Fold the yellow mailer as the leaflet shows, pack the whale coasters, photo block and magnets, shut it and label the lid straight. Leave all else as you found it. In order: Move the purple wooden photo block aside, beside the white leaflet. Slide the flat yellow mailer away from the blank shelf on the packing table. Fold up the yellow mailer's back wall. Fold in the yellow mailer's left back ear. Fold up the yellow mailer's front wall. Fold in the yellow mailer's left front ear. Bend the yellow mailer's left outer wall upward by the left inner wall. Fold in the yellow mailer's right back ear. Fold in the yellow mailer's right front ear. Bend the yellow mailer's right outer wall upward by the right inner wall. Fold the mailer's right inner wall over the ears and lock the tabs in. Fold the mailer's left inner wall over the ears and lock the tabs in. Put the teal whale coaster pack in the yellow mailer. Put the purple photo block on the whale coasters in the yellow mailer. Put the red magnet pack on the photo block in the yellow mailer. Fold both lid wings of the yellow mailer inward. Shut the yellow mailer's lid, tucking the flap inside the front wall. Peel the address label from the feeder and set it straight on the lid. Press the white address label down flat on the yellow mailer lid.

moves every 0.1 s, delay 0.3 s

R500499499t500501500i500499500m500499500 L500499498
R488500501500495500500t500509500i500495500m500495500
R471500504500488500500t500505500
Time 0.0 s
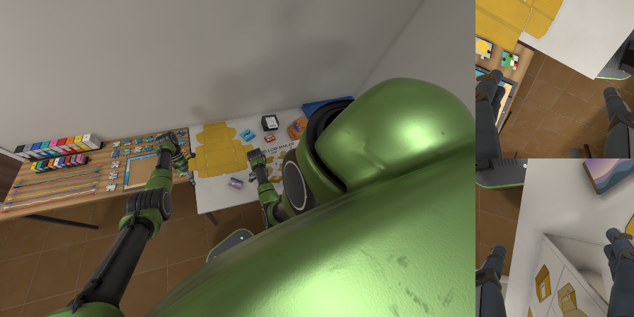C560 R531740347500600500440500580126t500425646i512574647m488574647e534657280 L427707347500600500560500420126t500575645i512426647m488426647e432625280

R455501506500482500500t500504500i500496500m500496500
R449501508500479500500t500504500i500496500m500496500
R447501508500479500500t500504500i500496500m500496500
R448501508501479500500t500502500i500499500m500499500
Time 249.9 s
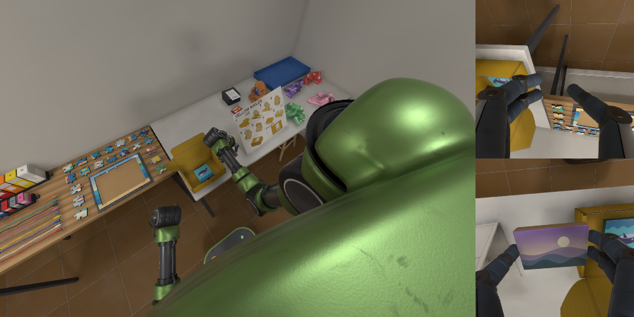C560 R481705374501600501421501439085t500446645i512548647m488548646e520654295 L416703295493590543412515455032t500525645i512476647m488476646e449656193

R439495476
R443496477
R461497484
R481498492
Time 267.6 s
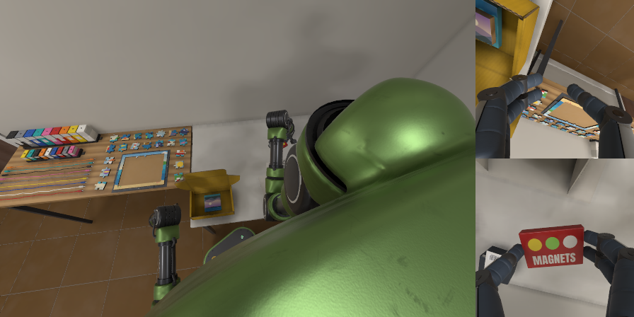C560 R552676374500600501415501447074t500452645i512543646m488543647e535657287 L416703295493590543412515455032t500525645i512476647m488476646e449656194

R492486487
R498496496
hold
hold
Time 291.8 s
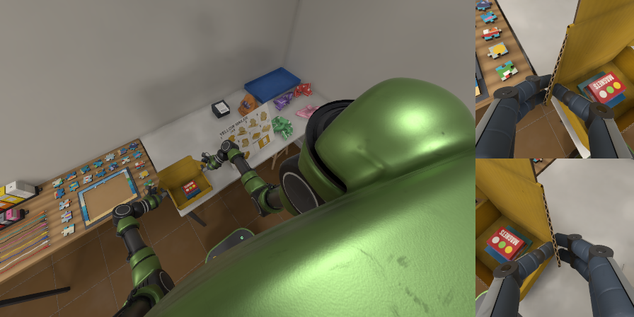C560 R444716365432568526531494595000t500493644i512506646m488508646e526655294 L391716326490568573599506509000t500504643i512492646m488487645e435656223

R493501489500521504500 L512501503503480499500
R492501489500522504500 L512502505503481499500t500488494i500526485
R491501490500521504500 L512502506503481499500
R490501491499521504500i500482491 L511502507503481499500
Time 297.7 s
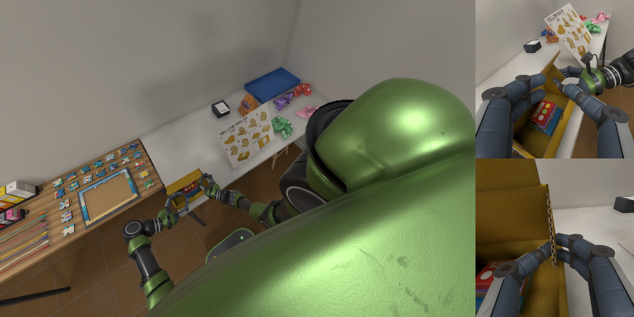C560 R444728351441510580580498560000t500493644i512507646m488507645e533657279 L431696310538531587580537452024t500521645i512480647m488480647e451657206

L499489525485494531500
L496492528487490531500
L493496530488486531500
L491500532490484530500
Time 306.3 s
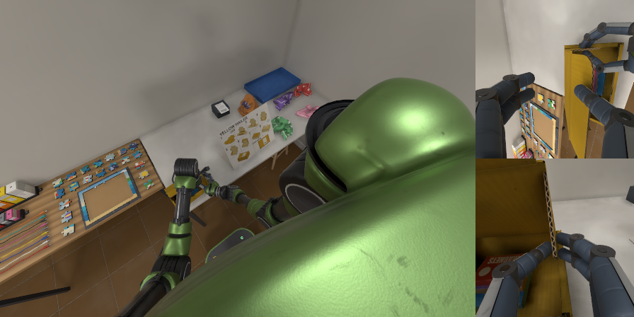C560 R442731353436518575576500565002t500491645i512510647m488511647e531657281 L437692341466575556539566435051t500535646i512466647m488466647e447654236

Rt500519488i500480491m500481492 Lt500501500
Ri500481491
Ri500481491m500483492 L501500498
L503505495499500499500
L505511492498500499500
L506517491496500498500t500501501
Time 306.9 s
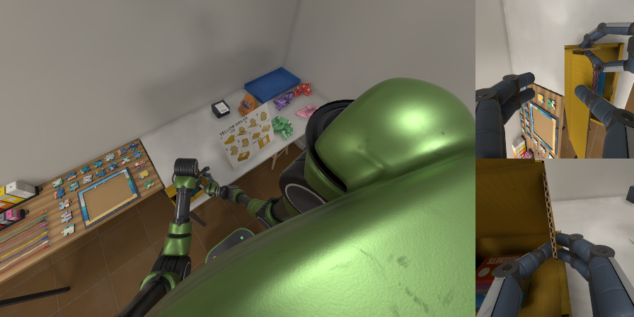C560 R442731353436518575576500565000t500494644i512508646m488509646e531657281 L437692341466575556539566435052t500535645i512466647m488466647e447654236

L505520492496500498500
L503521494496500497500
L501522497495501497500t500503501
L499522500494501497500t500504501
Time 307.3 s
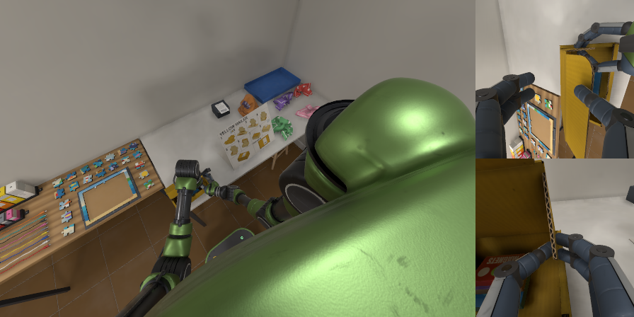C560 R442731353436518575576500565000t500494644i512508646m488509646e531657281 L438695339467577555540564434051t500534645i512466647m488466647e447654235

L498523502494500497500t500505501
L496522504493500496500t500506501
L495520505492500495500t500506501
L496513503t500507501
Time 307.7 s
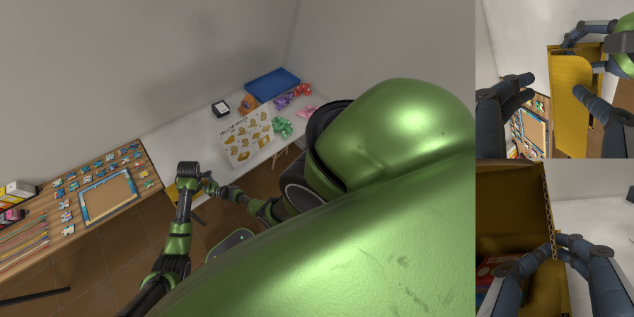C560 R442731353436518575576500565000t500494644i512507646m488508646e531657281 L439703338471582550541558430049t500532645i512466647m488466647e447654236

hold
hold
L500500499500500500500
Lt500502500
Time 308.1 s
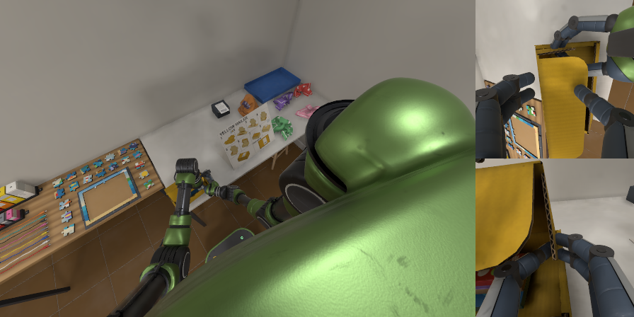C560 R442731353436518575576500565000t500494644i512507646m488508646e531657281 L438710339475587542544549425052t500535646i512466647m488466647e446652243

Lt500501500
L499501500t500497500i500504500m500505500
L498502501500498500500t500488500i500512500m500512500
L496503503499496499500i500512500m500512500
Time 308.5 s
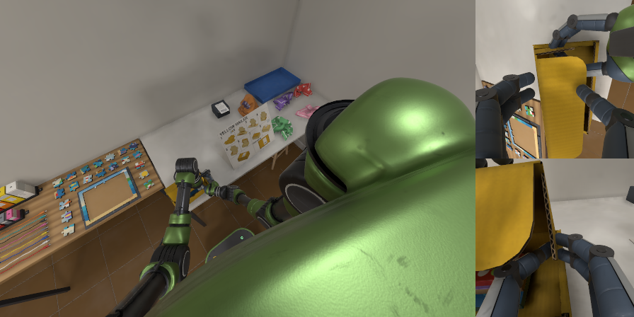C560 R442731353436518575576500565000t500494644i512507646m488508646e531657281 L438710340475588541545548425055t500538646i512466647m488466647e446652243

L494504504498495499500t500487500i500500499m500506500
L493505504498495498500t500497499i500503499m500503499
L493504503498494499500t500490496i500509497m500509497
L494503503498494499500t500482492i500517495m500516494
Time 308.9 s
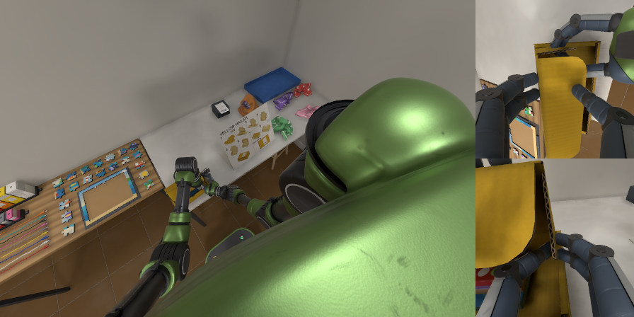C560 R442731353436518575576500565000t500494644i512507646m488508646e531657281 L437711340475588540547547426040t500530646i512472647m488474647e445651244

L494502503498494499500t500480492i500516495m500516494
L495502502498494498500t500481493i500517495m500518494
L495501501498494498500t500487496i500514497m500515496
L495501500498495498500t500494500i500509499m500511498
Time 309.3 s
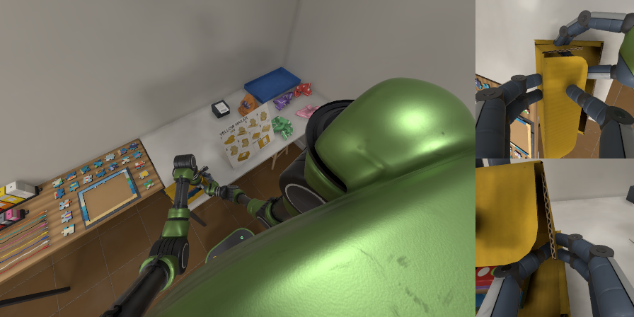C560 R442731353436518575576500565000t500493644i512507646m488508646e531657281 L435712342474590536553544428024t500520642i512478645m488479645e445650248

L495502500498496499500t500500502i500504501m500506500
L495504500t500503502i500499501m500501500
Lt500507503i500495502m500497501
Lm500497501
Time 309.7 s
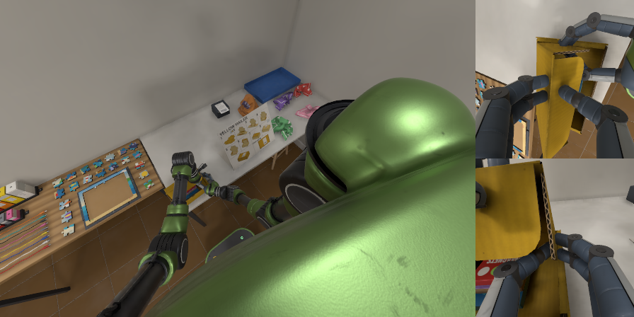C560 R442731353436518575576500565000t500493644i512507646m488508646e531657281 L434711343474591532559541430011t500514641i512486644m488486644e444648251

L497503500
L498502500
hold
Rt500515493i500487494m500489495
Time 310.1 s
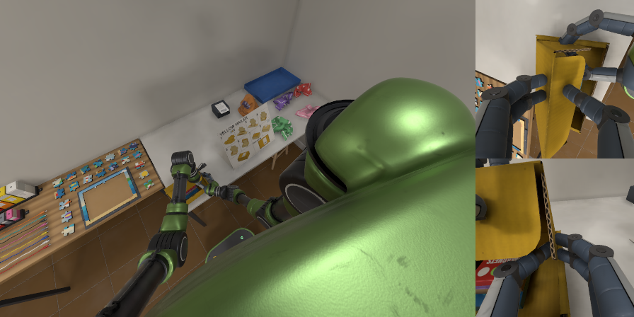C560 R442731353436518575576500565000t500493644i512507646m488508646e531657281 L433712343474592530560540431020t500520643i512482645m488482645e444648252

Rt500505497i500495498m500496498
Rt500499500i500501500m500501500
R501499498t500498500i500502500m500502500
Rt500497500i500503500m500503500 Lm500500501
Rt500496500i500504500m500504500
Rt500488500i500512500m500510500
Rt500489501 Lt500498500i500502500m500502500
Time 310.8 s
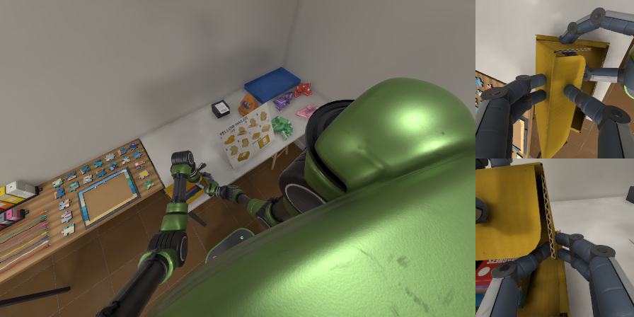C560 R442731353436518575576500565002t500491645i512509647m488510646e531657281 L433712343474592530560540431021t500520644i512481646m488482645e443648253

Rm500507500 Lt500498500
Rm500504500
R500499499 Lt500499500i500501500
Lt500500501i500499500m500501499
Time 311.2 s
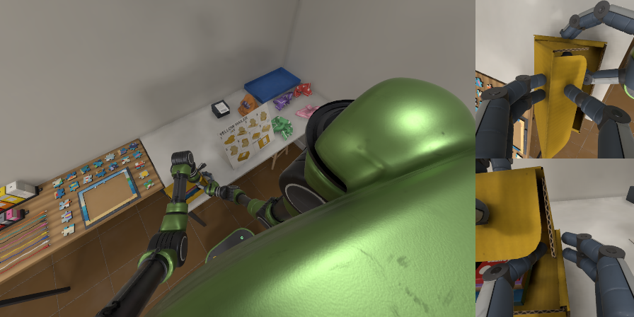C560 R442731353436518574576500565021t500480645i512519647m488518646e531657281 L433712343474592530560540431022t500521644i512481646m488481647e443648253

R502499497 Lt500501501
R511496486 Lt500502501m500499500
R522493473 Lm500500501
R531491464 Li500499500
R531491463 Lm500501500
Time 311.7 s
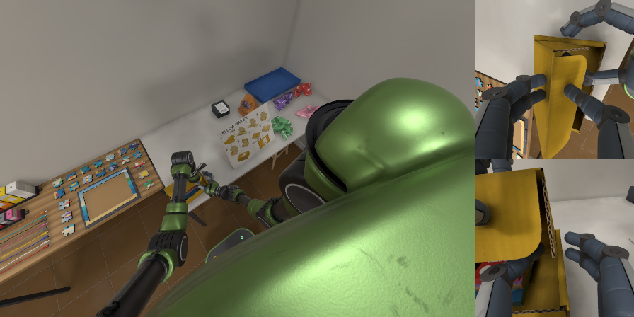C560 R442731353436518574576500565025t500478645i512521647m488521646e531657281 L433712343474592530560540431023t500521644i512481646m488482646e443648253

R522493474
hold
hold
hold
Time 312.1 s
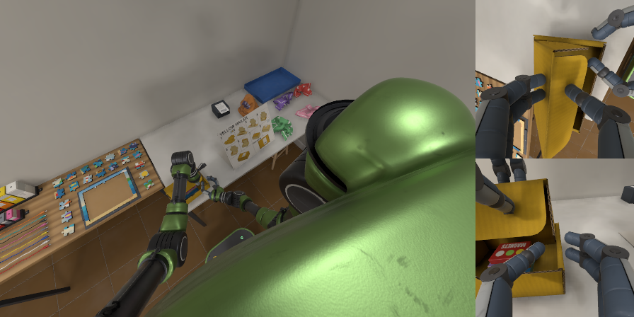C560 R451729342436518574576500565025t500478645i512521647m488521646e542657269 L433712343474592530560540431024t500522645i512480646m488481647e443648253

Li500501500
Lm500501499
Lt500499500
R506499501 L501504497504500503500
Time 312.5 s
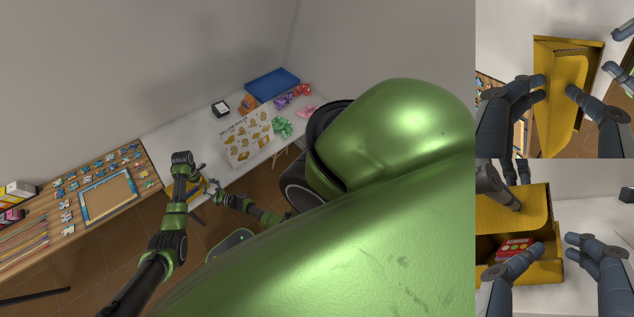C560 R453728339436518574576500565025t500478645i512521647m488521646e545656266 L433712343474592530560540431025t500523645i512480646m488481647e443648253

R517499507 L504510493508500507500
R527498512 L508517490512500511500m500502500
R531497514 L510519488514500512500i500501500
R532497514 L509520488515500513500
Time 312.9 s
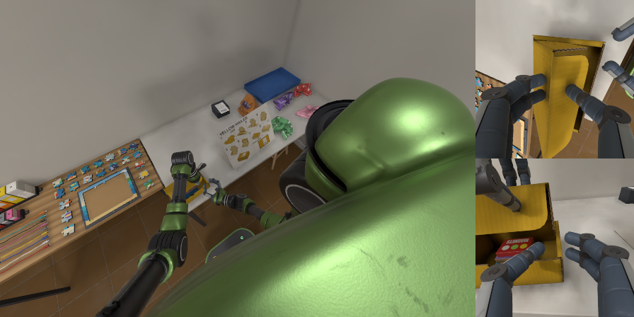C560 R454728340436518574576500565025t500478645i512521647m488521646e545656266 L433713343473591531560541431024t500523645i512481646m488481646e443648252

R532497515 L508521489516500513500
R526498512 L507522491516501513500
R515499507 L506523491515501513500m500502499
L505518493512501511500t500501500
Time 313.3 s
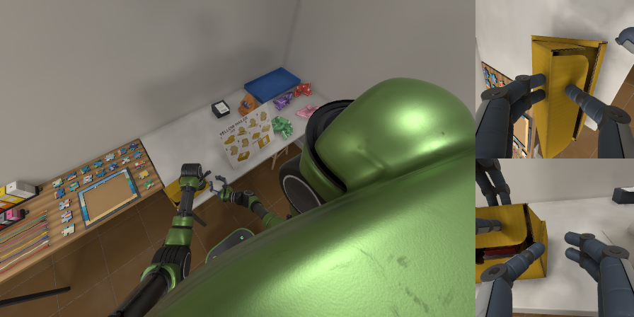C560 R464727345435518574575500566025t500478645i512521647m488521646e543656262 L436719340461581544553559439025t500522645i512480646m488481647e447653241

L503510495508500506500m500501500
Li500501500
L500501499501500500500t500499500m500502499
Lm500504499
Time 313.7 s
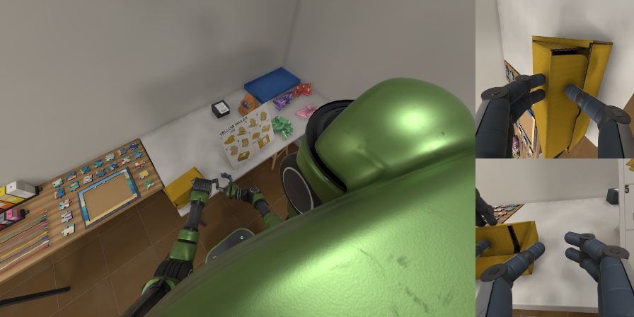C560 R471727348435518574575500566025t500478645i512521647m488521646e540656260 L438726338450565557542576450025t500522645i512480646m488481647e448655231

L500500499i500502499
L500500499498501498500i500501500m500502500
L501500498495502496500t500501500i500500501m500499500
L501500497491502492500t500502500i500498500m500498500
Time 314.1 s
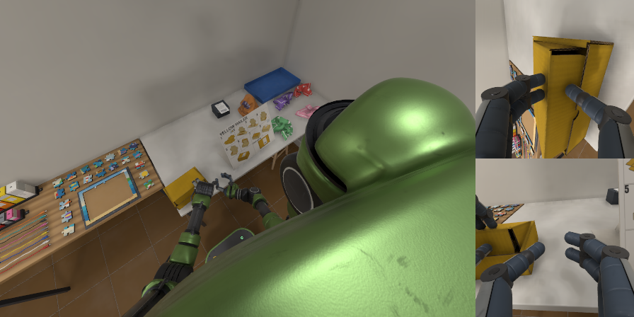C560 R471727348436518574576500565025t500478645i512521647m488521646e541656260 L438727337449562559540578453025t500523645i512480647m488480647e449655230

L501499497488502490500t500504500i500497500m500497500
L501498497486501488500t500505500i500497499m500497500
L501498497485500488500t500508500i500492499m500491499
L502499497485500488500t500508500i500489499m500488499
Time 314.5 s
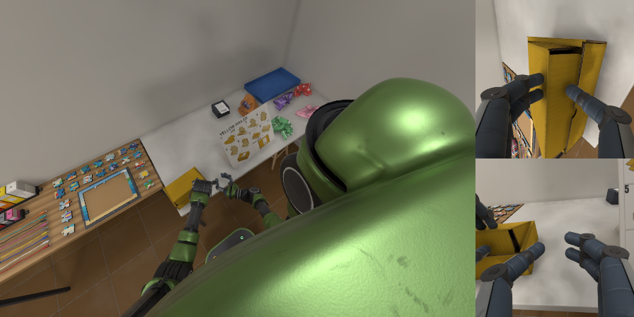C560 R471727348436518574576500565025t500478645i512521647m488521646e541656260 L439727337454569556544572447029t500524645i512477647m488478647e448655231

L502500497486500488500i500490499m500488499
L503501497488500490500t500503501i500492500m500493500
L503504496490500492500i500499500m500499500
L504509494493500495500m500503500
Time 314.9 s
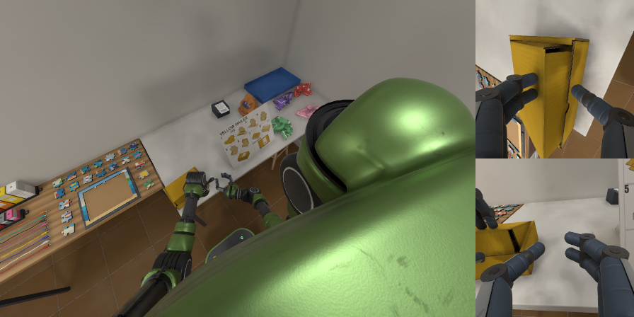C560 R471727348436518574576500565025t500478645i512521647m488521646e541656260 L440727336465584542553554435046t500532645i512468646m488468646e447653238

L503513494i500504500
L503516495i500505500m500505500
L502518496m500505500
L502517497i500505500m500505500
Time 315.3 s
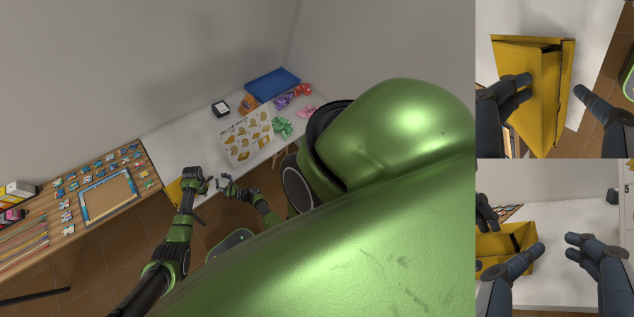C560 R471727348436518574576500565025t500478645i512521647m488521646e541656260 L441729334473591532557542429053t500534646i512463646m488463646e446651244

L501516497i500505500m500505500
L501512498
L501507498500500499500m500504500
hold
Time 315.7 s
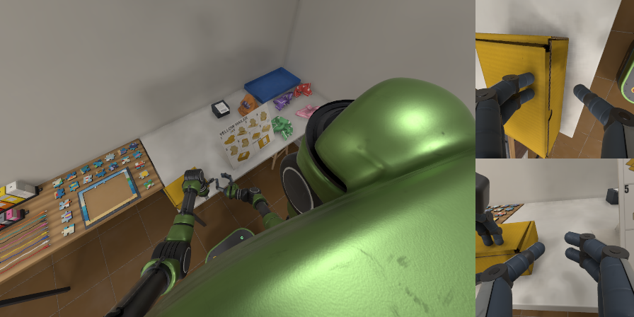C560 R471727348436518575576500565025t500478645i512521647m488521646e541656260 L442736333474591532558541429050t500534646i512466646m488466647e446651246

hold
R502496499507491496500t500497500i500503500m500503500 L501487497t500495500i500506500m500506500
R505493498514481491500 L501473496i500505500
R507491497519474487500t500497500 L495461497502501501500t500494500i500505500m500505500
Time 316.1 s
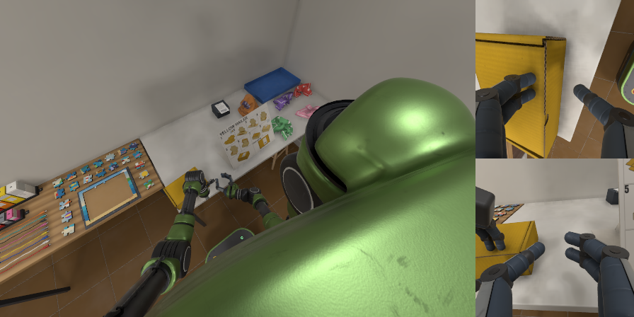C560 R471727348436518575576500565025t500478645i512521647m488521646e541656260 L442738333474591532558541430049t500534646i512468647m488467647e446651247

R508491496520473486500 L485458497504502502500t500494500i500505500m500505500
R508491496520473486500 L468461498506504504500t500498500i500501500m500501500
R508491496520473486500 L454465501509505505500t500494498i500504499m500505499
R507490497520473486500 L446469503510505506500t500498500i500502500m500502500
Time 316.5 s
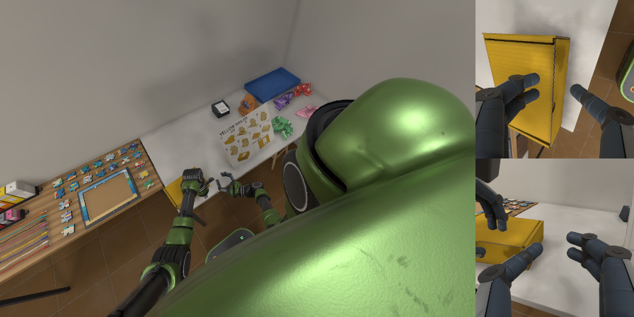C560 R472724347422514561558480579031t500475646i512524647m488524646e538656262 L441728332474591533557542429038t500529646i512473646m488473647e446652242

R506490498520472486500 L444470503511505506500t500494498i500503499m500504499
R506489498520472486500 L443470503511506506500t500491498i500506499m500506499
R506489497520473486500 L443470502511506506500t500501500i500500501m500500501
R506489496520473486500 L444469503511506506500i500499501m500499501
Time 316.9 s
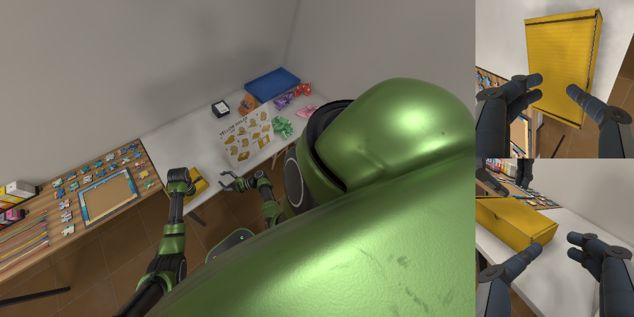C560 R475721345408516536525452584032t500475646i512524647m488524646e536657267 L425716333471585544550552431030t500524645i512476646m488477646e444654236

R506489496520473486500 L444469503511505507500
R506489497520473486500 L444470503511505507500
R505489497519473486500 L444470503511505506500
R504489497519473487500 L443470503512506506500
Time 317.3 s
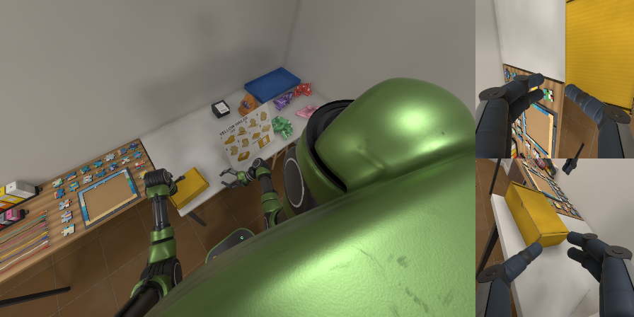C560 R477718344404527509487431571032t500475646i512524647m488524646e535657271 L405705335470576557541565436028t500523645i512478647m488478647e440655232

R504489496520473487500 L444470503512506506500
R505489495520473487500 L443470503511505506500
R505489495520473486500 L444470503511505506500
R505489496520473486500 L444470502511505506500
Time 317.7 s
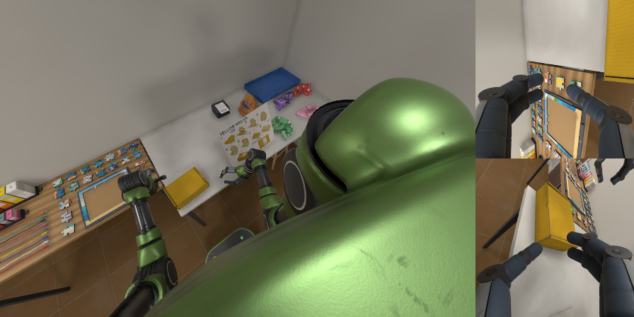C560 R479715342411544486454422543032t500475646i512524647m488524646e535657274 L384694337469565569532576443029t500524645i512477647m488478647e436655232

R504489496520473486500 L444470502511506507500
R504489495520473487500 L444470503511506506500
R504489494520473487500 L444470503511505506500
R504489494520473487500 L443469503511505506500
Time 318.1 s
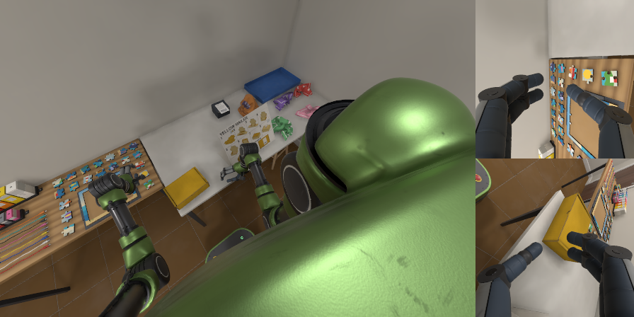C560 R481711341428564472433426504032t500475646i512524647m488524646e536657275 L364683338470553580522585452029t500524645i512477647m488478647e429653234

R504489495519475487500 L447471503511505506500
R503492496513483491500 L463480501
L483490500
L497496499501500501500
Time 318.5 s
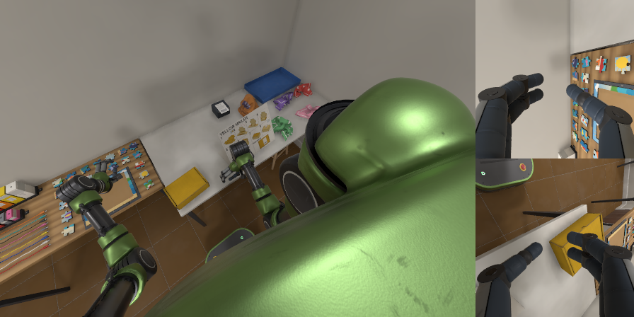C560 R483708339451581469428442463032t500475646i512524647m488524646e537657273 L343672340473539588513592463029t500524645i512477647m488478647e419649238

hold
R501500500500500500500
hold
hold
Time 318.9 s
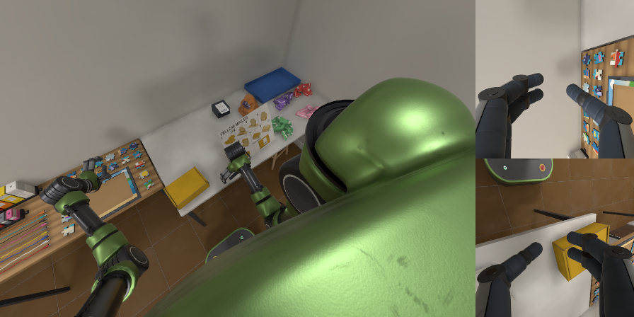C560 R484707338459587471429450450032t500475646i512524647m488524646e539657271 L337668340474534590509594467029t500524645i512477647m488478647e414647240

hold
B501500497
B506499490
B512498479
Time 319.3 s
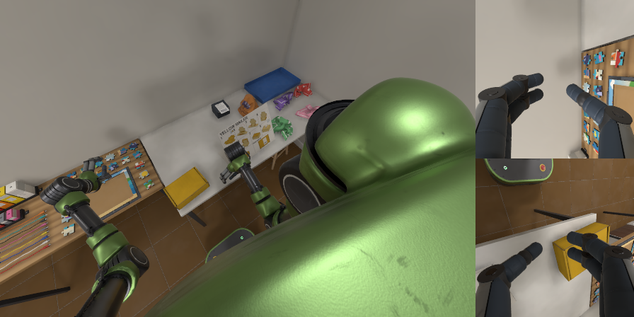C560 R484707339459587471429450450032t500475646i512524647m488524646e538657271 L337668340474534590509594467029t500524645i512477647m488478647e414647239

B518496467
B523495456
R501501502 L501501503 B529494446
B533493438
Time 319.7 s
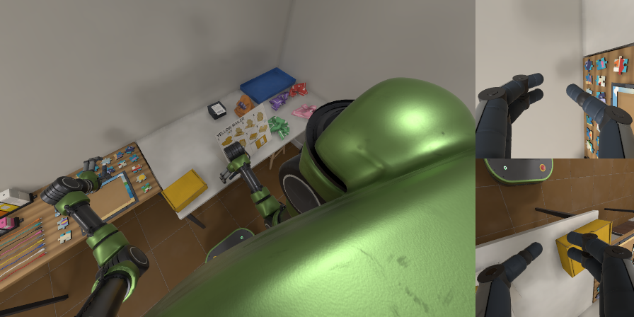C560 R484707340459587472429450450032t500475646i512524647m488524646e538657273 L336668341474534590509594468029t500524645i512477647m488478647e414647239

B536491432
B539491427
B541490423
B541490421
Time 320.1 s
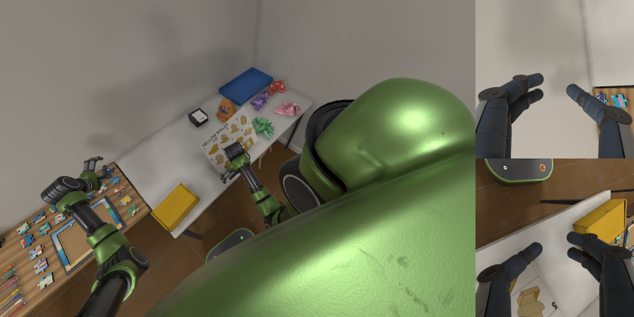C560 R484707339459587471429450450032t500475646i512524647m488524646e538657271 L337669341474534590509594467029t500524645i512477647m488478647e415647236

B541490422
B541490424
B539491427
B536492432
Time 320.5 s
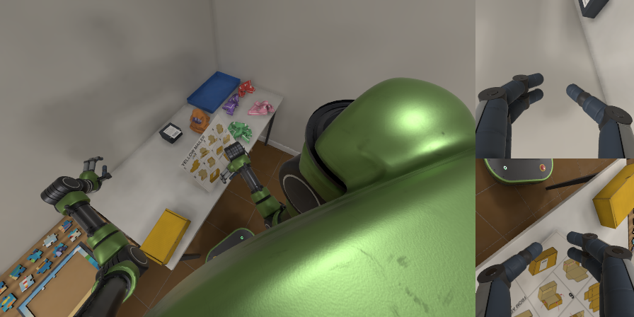C560 R484707338459587471429450450032t500475646i512524647m488524646e539657271 L337669340474534590509594467029t500524645i512477647m488478647e415647235

B532493439
B528493448
B523495457
B517497467
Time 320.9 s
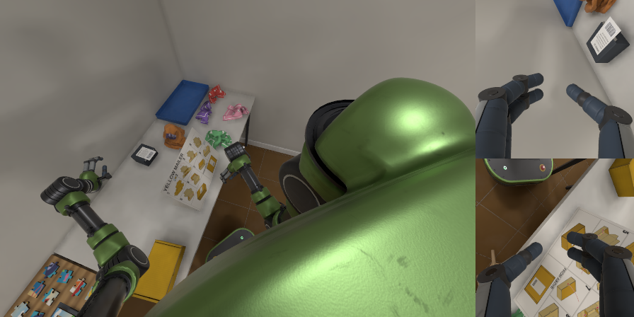C560 R484707338459587471429450450032t500475646i512524647m488524646e539657270 L337669340474534590509594467029t500524645i512477647m488478647e415647235

B511498478
B505499490
hold
hold
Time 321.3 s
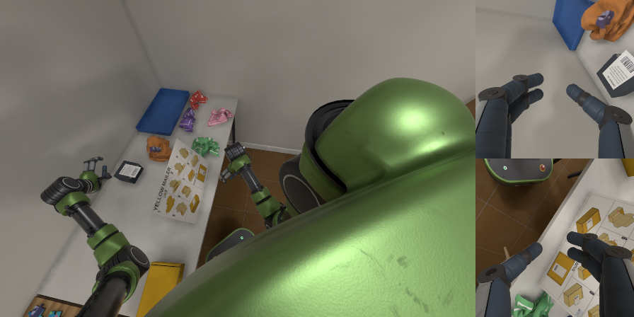C560 R484707338459587471429450450032t500475646i512524647m488524646e539657269 L337669340474534590509594467029t500524645i512477647m488478647e415647237

R500500499 L500500499
R500504500e499504502 L500504500e498503502
R500510501e499510502 L500510501e499509501
R501517501e499518501 L501517501e499517501
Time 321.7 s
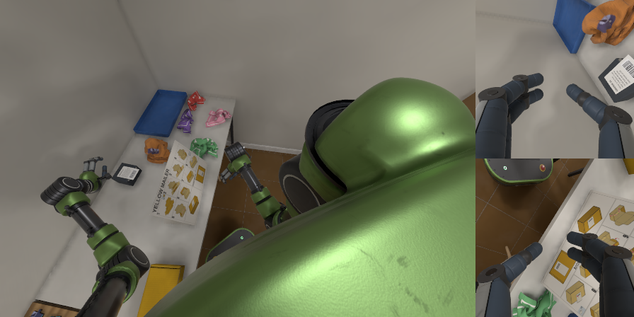C560 R484707338459587472429450450032t500475646i512524647m488524646e539657271 L337668340474534590509594467029t500524645i512477647m488478647e414647240

R501522500e500523501 L501522500e500522501
R501528499e500525500 L502527499e500525500
R501529498e500525500 L501529498e500525500
R501528498e500525501 L501527498e500525500
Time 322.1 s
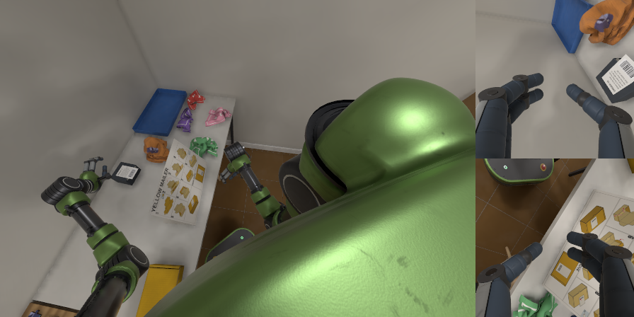C560 R484707338459587471429450450032t500475646i512524647m488524646e538656271 L337669340474534590509594467029t500524645i512477647m488478647e414646239

R501527499e499525501 L500526499e499525501
R500526500e499525501 L501525500e499525501
R500524500e499525501 L501524500e499524501
R500523500e499525501 L501523499e499524501
